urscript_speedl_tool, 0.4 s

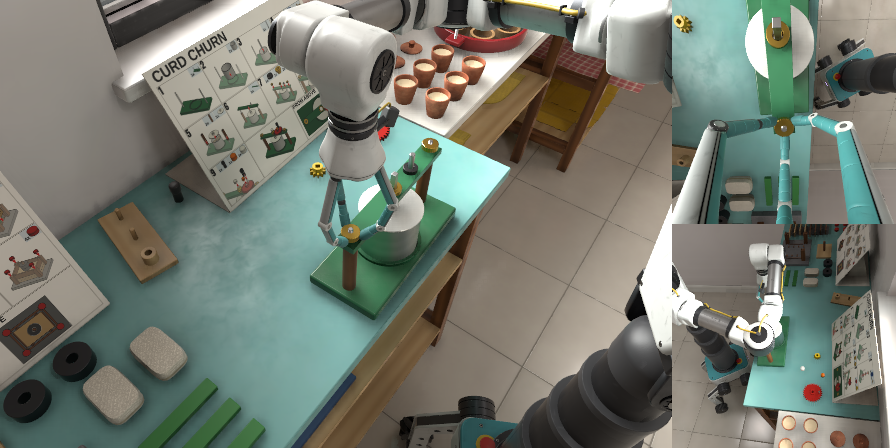R 21 589 484, 1 100 0, 36 0 -93, 23, tips 0 -18 198, 16 9 199, -14 10 199. Base. Camera 1556, 0 76 65, 100 0 0

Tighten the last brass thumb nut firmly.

speedl(in_tool([0.000, 0.000, 0.000, 0.00, 0.00, 0.00]), a=5)
rq_move(252)
set_thumb([0.000, -0.032, 0.013])
set_index([0.044, 0.017, 0.025])
set_middle([-0.036, 0.029, 0.025])
set_base([0.000, 0.000, 0.000])
